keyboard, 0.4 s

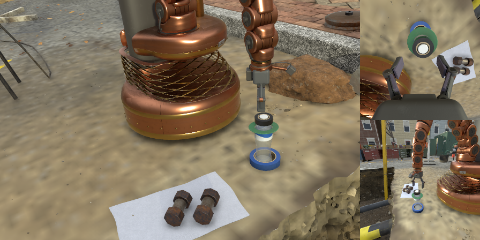R 213 557 1006, 0 100 -1, -20 0 -98, 78. Camera 802, -6 51 86, 99 12 0

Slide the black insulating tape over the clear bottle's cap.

> a31 r27 w46
